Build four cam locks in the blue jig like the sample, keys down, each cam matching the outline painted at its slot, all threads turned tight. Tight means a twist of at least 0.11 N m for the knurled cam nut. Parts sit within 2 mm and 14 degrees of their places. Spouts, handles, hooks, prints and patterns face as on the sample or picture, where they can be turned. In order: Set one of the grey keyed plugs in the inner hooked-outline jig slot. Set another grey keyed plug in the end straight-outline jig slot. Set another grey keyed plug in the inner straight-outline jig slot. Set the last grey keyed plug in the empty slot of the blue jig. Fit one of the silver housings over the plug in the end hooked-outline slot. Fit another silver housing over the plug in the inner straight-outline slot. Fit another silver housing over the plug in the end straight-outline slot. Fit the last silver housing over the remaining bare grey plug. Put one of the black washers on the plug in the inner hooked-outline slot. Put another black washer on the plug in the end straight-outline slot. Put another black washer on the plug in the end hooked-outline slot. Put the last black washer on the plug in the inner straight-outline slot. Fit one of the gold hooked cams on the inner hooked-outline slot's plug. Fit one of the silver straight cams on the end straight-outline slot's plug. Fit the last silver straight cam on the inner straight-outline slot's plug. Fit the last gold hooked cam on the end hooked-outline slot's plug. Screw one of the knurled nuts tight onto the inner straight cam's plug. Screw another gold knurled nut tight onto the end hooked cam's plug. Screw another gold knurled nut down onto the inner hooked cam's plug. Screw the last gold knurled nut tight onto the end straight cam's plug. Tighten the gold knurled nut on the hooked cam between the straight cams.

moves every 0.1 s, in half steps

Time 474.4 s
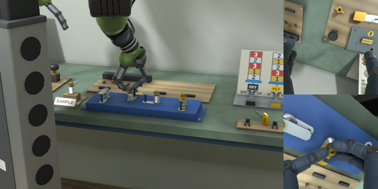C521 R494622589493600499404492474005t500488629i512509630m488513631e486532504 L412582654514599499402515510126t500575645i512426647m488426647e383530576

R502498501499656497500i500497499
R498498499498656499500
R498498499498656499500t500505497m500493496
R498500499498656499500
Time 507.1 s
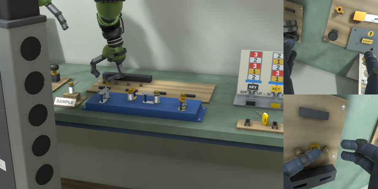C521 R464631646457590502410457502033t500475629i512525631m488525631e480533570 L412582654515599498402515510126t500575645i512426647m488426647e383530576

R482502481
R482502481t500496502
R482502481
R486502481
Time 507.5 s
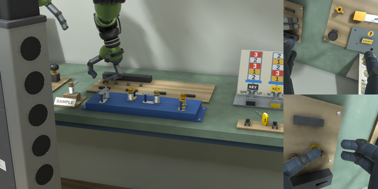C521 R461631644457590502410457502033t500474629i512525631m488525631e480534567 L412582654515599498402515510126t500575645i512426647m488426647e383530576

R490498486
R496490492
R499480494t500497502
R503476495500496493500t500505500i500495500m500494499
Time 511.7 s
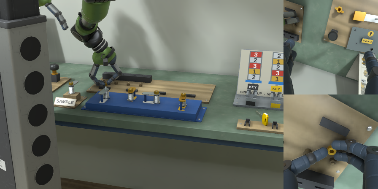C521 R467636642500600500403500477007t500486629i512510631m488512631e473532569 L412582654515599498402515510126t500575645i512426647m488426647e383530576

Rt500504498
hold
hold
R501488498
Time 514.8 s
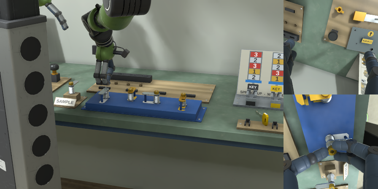C521 R472619596497600493472492404006t500488629i512511630m488512631e495532506 L412582654514599499402515510126t500575645i512426647m488426647e383530576

R499512502
R499512502
R500512500
R500512500
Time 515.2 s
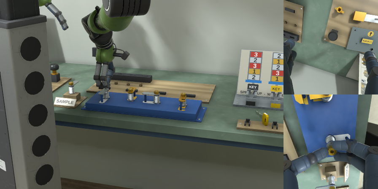C521 R472621596497600493472492404006t500488629i512511630m488512631e495532507 L412582654514599499402515510126t500575645i512426647m488426647e383530576

R498510499
R498508499
hold
hold
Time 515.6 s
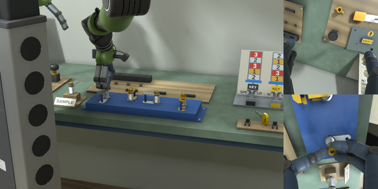C521 R472622596497600493472492404006t500488629i512511630m488512631e495532508 L412582654514599499402515510126t500575645i512426647m488426647e383530576

hold
R500500500
hold
hold
R500500500500526500500t500504498i500496498m500495498
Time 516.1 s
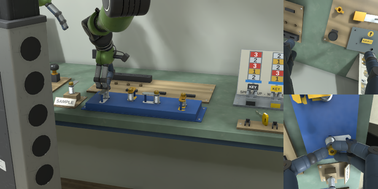C521 R472622596497600493471492404006t500488629i512511630m488512631e495532508 L412582654514599499402515510126t500575645i512426647m488426647e383530576

R501500498500554500500t500505498
R501500498498590499500
R501500498498618499500m500494497
R501500498501636498500
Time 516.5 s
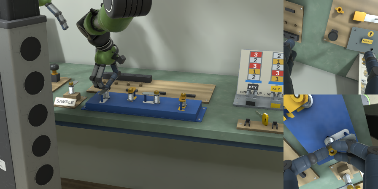C521 R472622595494600494432491427006t500488628i512510630m488512631e495533511 L412582654514599499402515510126t500575645i512426647m488426647e383530576

R501500498501644498500
R501500498501646498500
R501500498499648497500
R501498498499648497500
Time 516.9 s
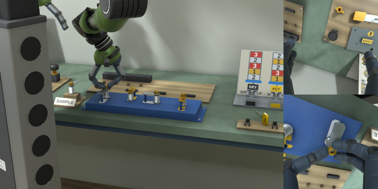C521 R472622595491600501400491496006t500488628i512510630m488512631e492536519 L412582654514599499402515510126t500575645i512426647m488426647e382530576

R499498497497648498500
R499498497498646499500
R499500497498646499500
R499500497498646499500
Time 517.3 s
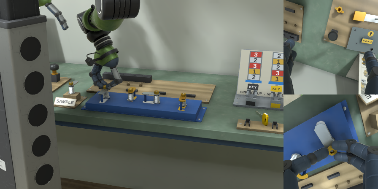C521 R472622595493600506421491560006t500488628i512510630m488512631e488537526 L412582654514599498402515510126t500575645i512426647m488426647e382530576

R499500497497648501500
R498498499497648501500
R498498499497648501500
R498498499497646501500
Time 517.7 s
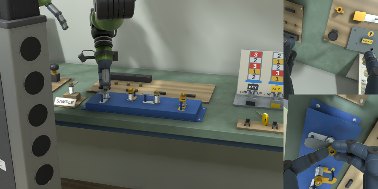C521 R471622595500600509496491600006t500488629i512510630m488512631e486537528 L412582654514599498402515510126t500575645i512426647m488426647e383530576

R497500498497646501500
R496500499499648502500
R496500499500648500500
R497498501500648500500
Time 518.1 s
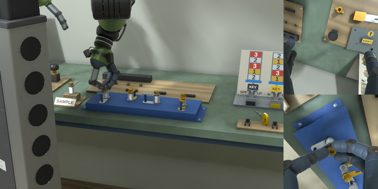C521 R471622596506600507568491573006t500488629i512510630m488512631e485537524 L412582654514599498402515510126t500575645i512426647m488426647e383530576

R498498499499648502500
R499498502499648502500
R500500500501648503500
R499500502501648503500
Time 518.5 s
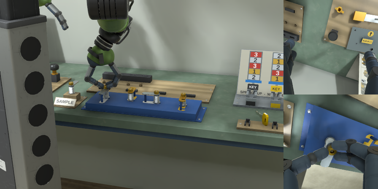C521 R471622596508600500600492504006t500488629i512510630m488512631e484535517 L412582654514599498402515510126t500575645i512426647m488426647e383530576

R500498500502648501500
R502498501502646501500
R502498501502642501500
R501498503503626502500
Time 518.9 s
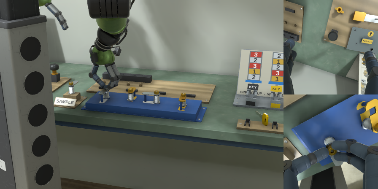C521 R472622596507600494574491433006t500488629i512510630m488512631e485533508 L412582654515599499402515510126t500575645i512426647m488426647e383530576

R498498503503608502500t500504498m500495497
R498498503503574502500t500501499i500499499m500498499
R496496502t500499500i500501500m500501500
R497496501502520501500t500498500i500502500m500502500
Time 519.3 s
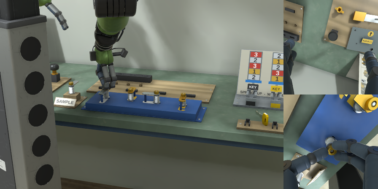C521 R472622596503600493543492410008t500487629i512511630m488513631e488532505 L412582654514599499402515510126t500575645i512426647m488426647e383530576

Rt500497500i500503500m500503500
Rt500496500i500504500m500504500
Rt500497500
Rt500498500i500504500
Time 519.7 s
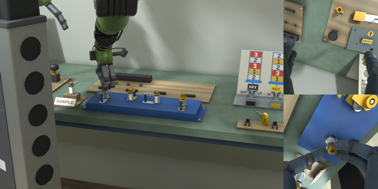C521 R471622596503600493541493409016t500483629i512515630m488517631e489532505 L412582654514599499402515510126t500575645i512426647m488426647e383530576

Rm500501499
R500500500500496500500t500499500
R500500500500474500500
R498500499500446500500
R498500499500410500500
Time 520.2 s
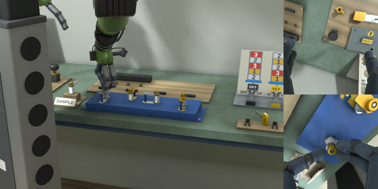C521 R472622596504600493550492414017t500482629i512517630m488517630e488532505 L412582654514599499402515510126t500575645i512426647m488426647e383530576

R497500498500384500500
R496498499502364501500
R494498501502352501500
R497498501501346503500
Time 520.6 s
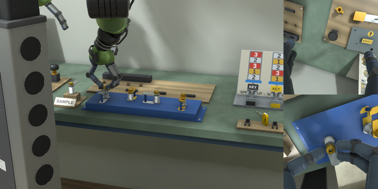C521 R472622595508600496588491453018t500482629i512517630m488517630e484533510 L412582654514599499402515510126t500575645i512426647m488426647e382530576

R497498501501344503500
R498498499499344502500
R499498497499344502500
R501498496497346501500
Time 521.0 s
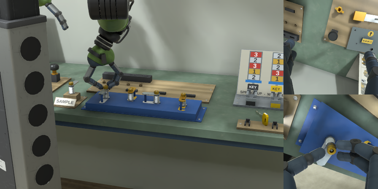C521 R471622595508600504594491532018t500482629i512517630m488517630e484536519 L412582654514599499402515510126t500575645i512426647m488426647e382530576

R501498496497346501500
R501498496497346501500
R501500496497346501500
R502500497497346501500
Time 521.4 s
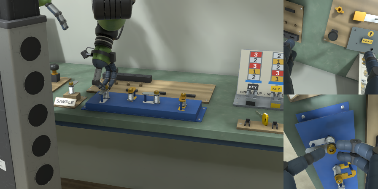C521 R472622595503600509540491591018t500482629i512517630m488517630e485537526 L412582654514599498402515510126t500575645i512426647m488426647e382530576

R501498498498346499500
R503498499498344499500
R503498499498344499500
R504500498498344499500
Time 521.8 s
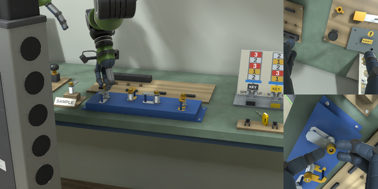C521 R472622596495600508451491587018t500482629i512517630m488517630e487537527 L412582654514599498402515510126t500575645i512426647m488426647e383530576

R503500499499346497500
R503498499499346497500
R503498499499344497500
R502498501499344497500
